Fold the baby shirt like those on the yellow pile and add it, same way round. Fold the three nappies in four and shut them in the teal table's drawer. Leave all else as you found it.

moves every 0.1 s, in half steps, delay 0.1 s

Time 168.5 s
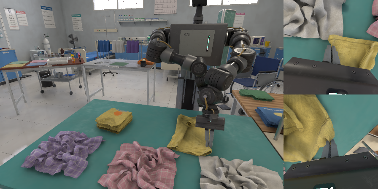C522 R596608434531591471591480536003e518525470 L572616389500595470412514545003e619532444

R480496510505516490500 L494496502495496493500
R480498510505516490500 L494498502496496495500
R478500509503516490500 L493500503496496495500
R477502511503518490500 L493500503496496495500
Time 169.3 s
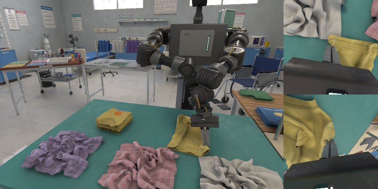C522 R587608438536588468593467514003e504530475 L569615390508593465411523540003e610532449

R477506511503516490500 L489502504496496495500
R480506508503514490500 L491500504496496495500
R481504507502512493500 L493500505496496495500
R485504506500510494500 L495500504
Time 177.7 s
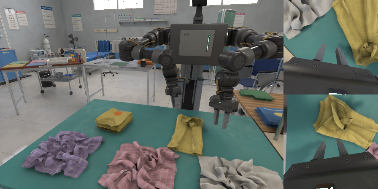C522 R549604457519596480520476405037e479526486 L590602408496599485455512588035e648514433

R476494520514526497500e486480508 L527498552509536501500
R476496522514526499500e486486508 L527500558510536503500
R479494519514526499500e487478505 L529498562509538505500
R479496517513524499503e487472505 L528498566509538505500
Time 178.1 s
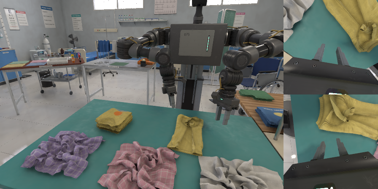C522 R545603461518597486503485401037e476523488 L596602417494599491476507597038e656512433

R479498517511522500500e489476504 L529500568507540506500
R481496518510520498500e490482506 L527500569507538506500
R482496516510520498500e488494509 L526502567505536507500
R484496513510518498500e488494509 L524500561505532507500
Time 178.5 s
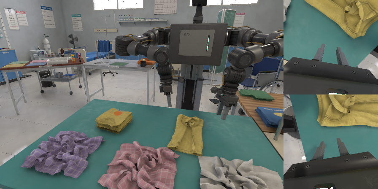C522 R541602465517598491488493401040e473519489 L601602429489599498501502600038e666513433

R485498512508516499500 L521498554504528505500
R487500511506514500500 L519500548504526505503
R490498508504510500500 L513500538502520506500
R493500505504508500500 L509500529501514504500
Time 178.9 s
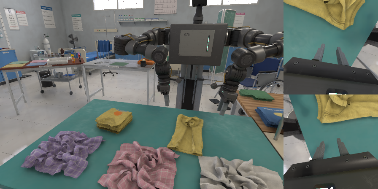C522 R538602467517598494477498403040e471518491 L605601440485599503520500598038e673513434

R497500503
L502500506
hold
hold
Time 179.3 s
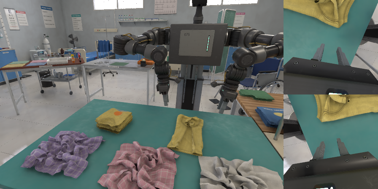C522 R537602468517598495474500404040e471518491 L606602444483599504526500597041e675514434

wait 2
R509502501500502500500 L493502505500502500500
R515504500 L486504508500504500497
R524508501500504500500 L479506513
R530508499500504500497 L475508514500504500500
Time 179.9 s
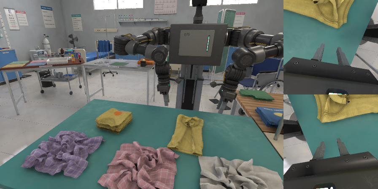C522 R539602468517598495473500404040e472518490 L605602444484599505527500596040e674514434

R534512499500504500500 L472510515500504500500
R538512498502504499500 L470512516498506501500
R539514500502504499500 L468514517
R540514499502506499500 L468516517498504501497e464506497
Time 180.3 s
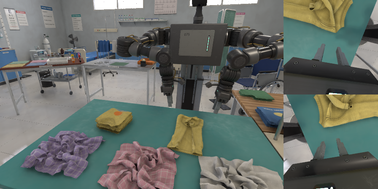C522 R544604467517598495470500404037e477521487 L600604447484599505530500595038e668516434

R539516500500506500500 L468516517500504500500
R536516499500504500497 L470516516500506500500
R532516500500504500500 L472516517
R530516499 L475516514498504501500
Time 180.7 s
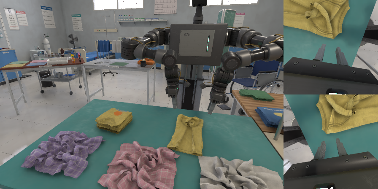C522 R552607467517598495467501406034e483524483 L594607450484599505533501594035e661518433

R523516499 L480516510
R516516498500502500500 L486516508
R511516500 L491516506
R508518499 L493516503
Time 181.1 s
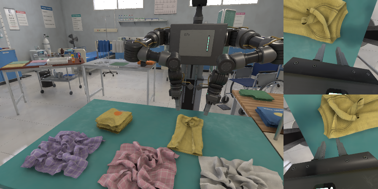C522 R556610467516599495466501406034e487526481 L590610452484599504534502594035e657521433

R506518498 L494518500
R504520499 L496520500
R504520500 L496522501
R504522500 L496522501
